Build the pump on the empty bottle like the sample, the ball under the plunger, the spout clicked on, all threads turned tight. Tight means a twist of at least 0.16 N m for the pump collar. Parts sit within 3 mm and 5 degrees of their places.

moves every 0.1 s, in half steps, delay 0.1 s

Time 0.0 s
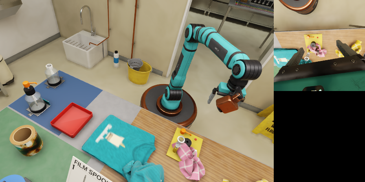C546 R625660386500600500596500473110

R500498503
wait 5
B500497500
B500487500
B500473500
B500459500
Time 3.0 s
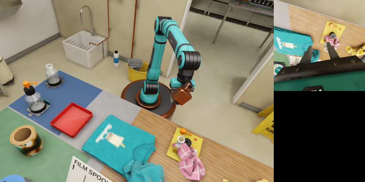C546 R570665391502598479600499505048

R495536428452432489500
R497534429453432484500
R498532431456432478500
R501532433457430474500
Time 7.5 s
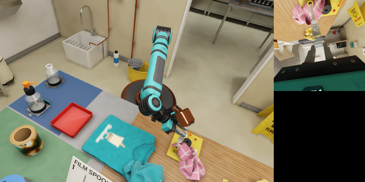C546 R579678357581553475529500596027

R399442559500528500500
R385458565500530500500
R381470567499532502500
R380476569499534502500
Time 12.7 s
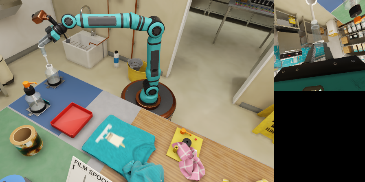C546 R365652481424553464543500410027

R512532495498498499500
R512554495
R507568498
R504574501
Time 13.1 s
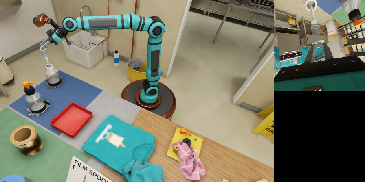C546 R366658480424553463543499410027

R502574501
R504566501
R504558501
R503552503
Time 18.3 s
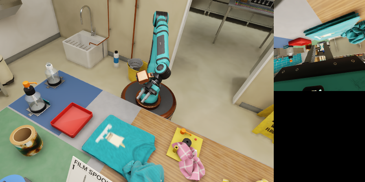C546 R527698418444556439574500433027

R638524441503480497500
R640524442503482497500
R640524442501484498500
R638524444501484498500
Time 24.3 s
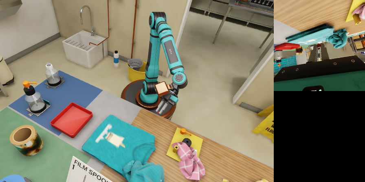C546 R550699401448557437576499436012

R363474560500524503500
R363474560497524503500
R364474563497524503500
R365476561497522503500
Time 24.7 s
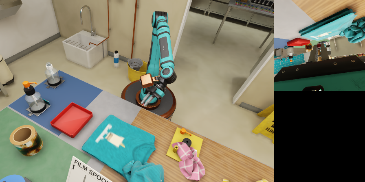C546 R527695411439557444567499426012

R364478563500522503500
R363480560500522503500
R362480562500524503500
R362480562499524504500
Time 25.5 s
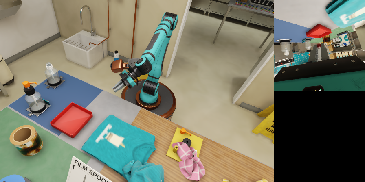C546 R481689431427555461547500412012

R362486562500522503500
R362484562500520503500
R365484561500520503500
R365486561500518503500
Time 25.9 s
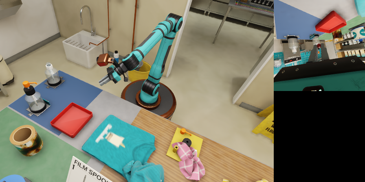C546 R458687440422555469536500407012

R365486561499518504500
R364486563499516502500
R362486562500514503500
R363486560500512503500
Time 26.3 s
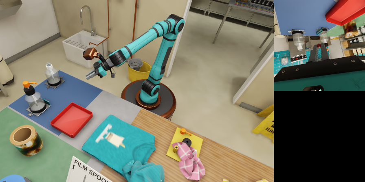C546 R436685450419554477527500404012

R363486560500512503500
R363484560500512503500
R363486560500510503500
R365486561500510503500
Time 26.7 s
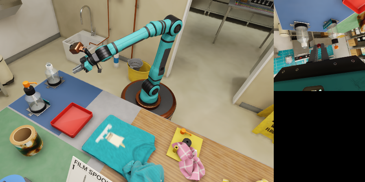C546 R413683460418554482521500402012

R365486561499508504500
R366486560500508503500
R366486557500506503500
R373486555500506503500
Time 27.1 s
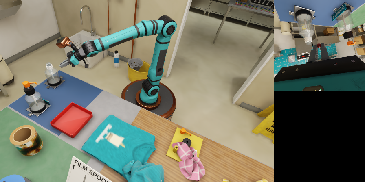C546 R391681470416553486516500401012

R384490551
R407502542
R433516530
R460530519
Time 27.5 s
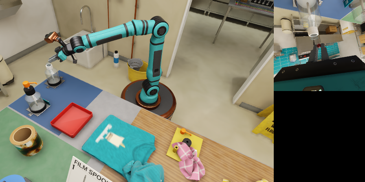C546 R371680478416552488514500401012

R481532510
R493524505
R499512502500502500500
R502502501
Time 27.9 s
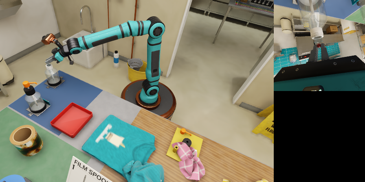C546 R366685481415552488514500401012

hold
hold
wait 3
R506496500
R507496501
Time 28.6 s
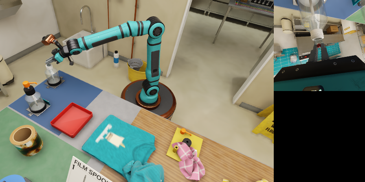C546 R365686481415552489513500401012

hold
hold
hold
R502496501499500502518
hold
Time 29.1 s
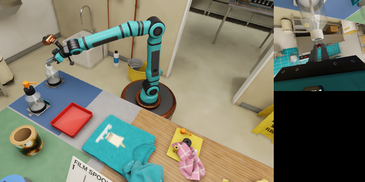C546 R366686481415552489513500401012

hold
hold
R504494501
R516480503
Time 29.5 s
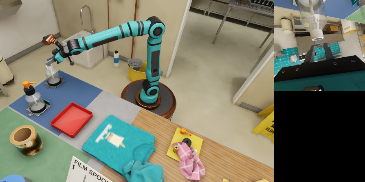C546 R366686480415551489513500401030

R533464504
R562454495
R589456481
R612470463
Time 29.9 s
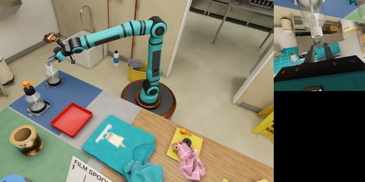C546 R370682481415551489513500401030

R623482450502500501500
R629492443500500503500
R631496440500498503500
R631498440
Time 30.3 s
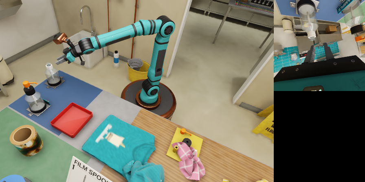C546 R389678473414551489513500401030

R631498440499496502500
R630500439
R631500440499494502500
R631500440500494500500
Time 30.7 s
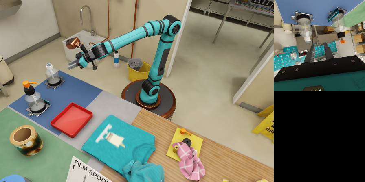C546 R411678463414549488514500401030

R631500440500492500500
R631500438500490500500
R632502439499490502500
R631502440499488502500
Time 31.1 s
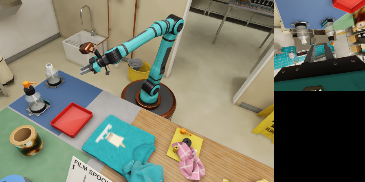C546 R433678453414548485518500402030

R631504440499488502500
R631504440500486500500
R633506442500486500496
R633506442498488499500
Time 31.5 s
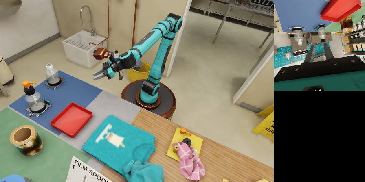C546 R454679443414547479524500403030

R633506444497492500500
R631508443499496502500
R633508444497498503500
R633508444
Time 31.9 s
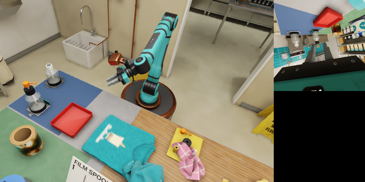C546 R477680433415545474529500404026

R633508447497498503500
R633508447500498503500
R633510447500498503500
R633510447500498503500
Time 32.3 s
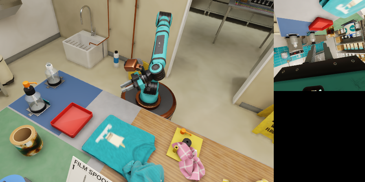C546 R499682424414543473529500404026

R633512447500496503500
R633512447499496504500
R633512450
R633514450499498502500
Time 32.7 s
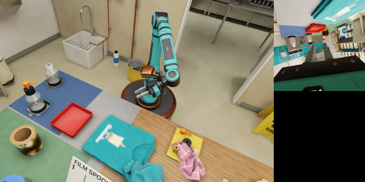C546 R521683415413540472531500405026

R633514450499500502500
R633514447499500504500
R633514447499502504500
R633514450499504504500
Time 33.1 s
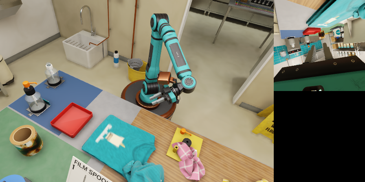C546 R543686407412538471531499405026

R632514452500506503500
R632514452499510504500
R631514450499512504500
R632516449500508506500
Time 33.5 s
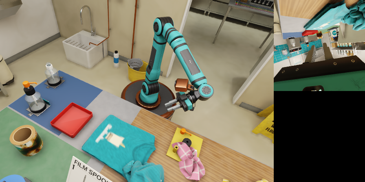C546 R565688398410535473528499404026

R632516446502500504500
R632516446500496503500
R630518445499496504500
R627520442499500504500
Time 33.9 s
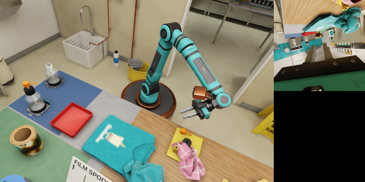C546 R587690390409533475526500404026

R624522440499502507500
R610522431499506507500
R592524421498508506500
R562526408498508506500
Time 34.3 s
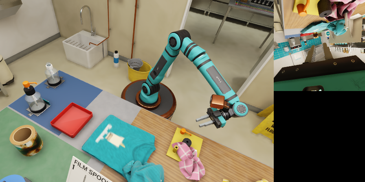C546 R608694379408529475526500403026

R532528399
R501526396499504504500
R481526398499504502500
R467524412499504502500
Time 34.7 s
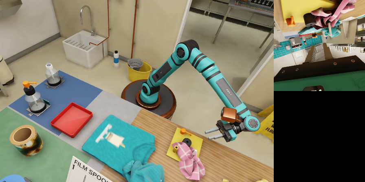C546 R616699363406527479522500402026

R459524431
R455520454
R458516472
R469510487
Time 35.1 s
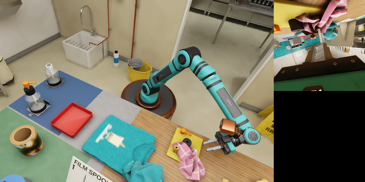C546 R610703350405526481520500402026

hold
R494500500
hold
hold
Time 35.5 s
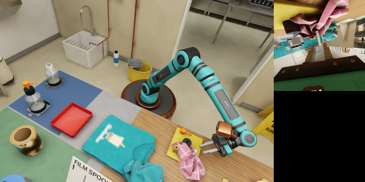C546 R606705348405526481520500402026

hold
hold
R495498503
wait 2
R497496503
hold
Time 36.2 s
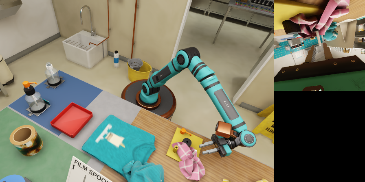C546 R606705348405526481520500402026

hold
R496498502
R493500502
R489502501
R487502500
R486502498
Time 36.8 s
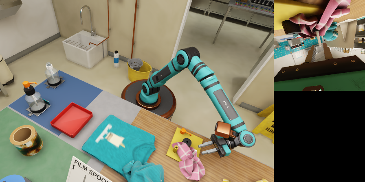C546 R605706348405526481520500402026

R486502498
R486502498
R486502498
R486502498
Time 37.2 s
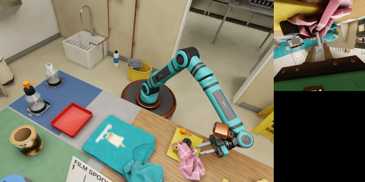C546 R603707347405526481520500402026

R486502498
R486502501
R486502501
R484504500
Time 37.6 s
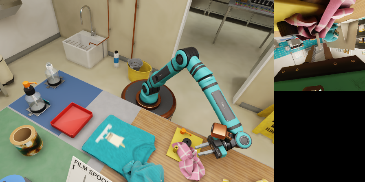C546 R600708346405526481520500402026

R486504498
R486504498
R487502500
hold
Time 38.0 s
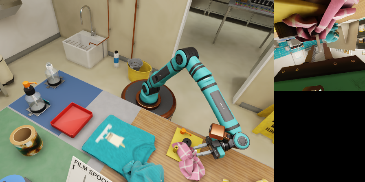C546 R598709346405526481520500402026

hold
hold
R499496502500500500474
hold
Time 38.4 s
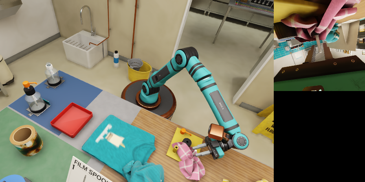C546 R597709346405526481520500402026

hold
R497498503
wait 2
R499474502
R503452503
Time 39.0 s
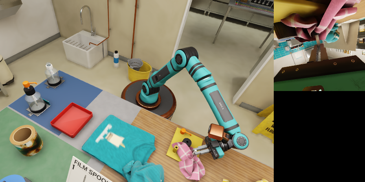C546 R597709346405526481520500402008

R523434506
R547434516
R568442534
R577452554
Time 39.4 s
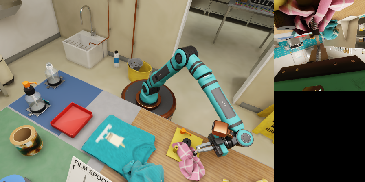C546 R601701346405526481520500402008

R574460583500496500500
R559464607500494500500
R529466624
R496466630500496500500
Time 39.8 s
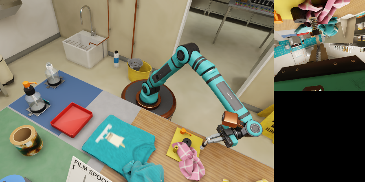C546 R613694358406525479522500402008

R452468616501494498500
R416472600501492498500
R389472582
R378476570
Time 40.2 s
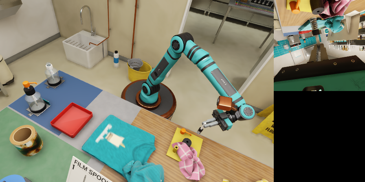C546 R608689377407525475526500403008

R374476564500502500500
R370476561
R369474560
R369474560
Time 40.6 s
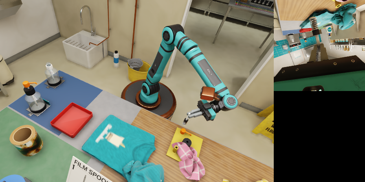C546 R588685388407526474526500404008

R369474557500498500500
R370474555500496500500
R370474553
R370474553500496500500
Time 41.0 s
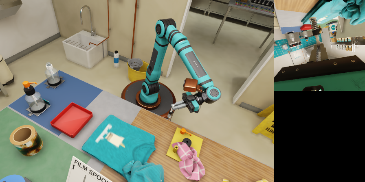C546 R566681397407526474527500404008

R370476553
R368476554
R368474554
R368474554499502502500
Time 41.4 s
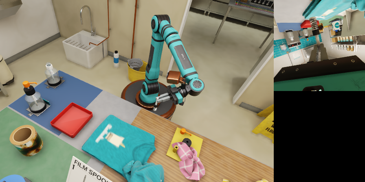C546 R544678406407526472529501404008

R368474554497504500500
R368474554497506500500
R368474554
R368476554500504500500
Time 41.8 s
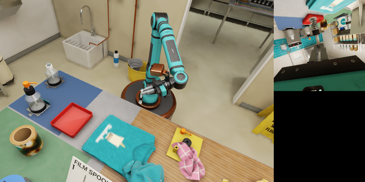C546 R522674414407526474527500404008

R368476554500504500500
R368476554500504500500
R368476554499504502500
R368476554500504503500
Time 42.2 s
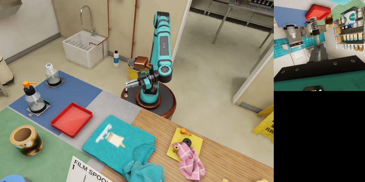C546 R499670423407527476525500403008

R370478555
R370478555
R370480555500506500500
R369480557500510500500
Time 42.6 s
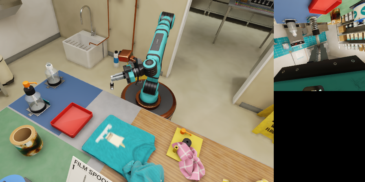C546 R477667432406526477523500403008

R367480558500516500500
R367480558499518502500
R368480561499520502500
R368482561499520502500
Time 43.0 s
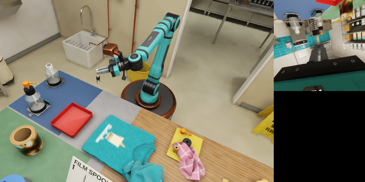C546 R455664441405527484517500401008

R368482561500518503500
R368484561502518501500
R368484561502516501500
R368486561500516500500
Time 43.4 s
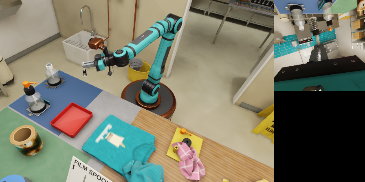C546 R433662451404526494507500400008

R368486561499514502500
R369486560499512502500
R369486560500512503500
R369486560502512501500
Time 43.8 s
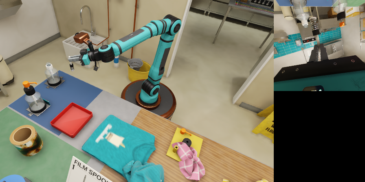C546 R411660461404526501499500400008

R368486561502510501500
R369486560499508502500
R369486560499508502500
R374488556499508502500
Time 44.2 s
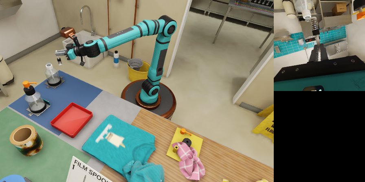C546 R389658471404526507493500400008

R388500549
R410512542
R441526526500502503500
R469534515
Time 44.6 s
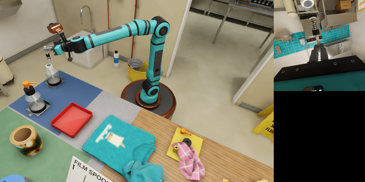C546 R370658479404526510490500401008

R489526507
R499514502500502500500
R502502501
hold
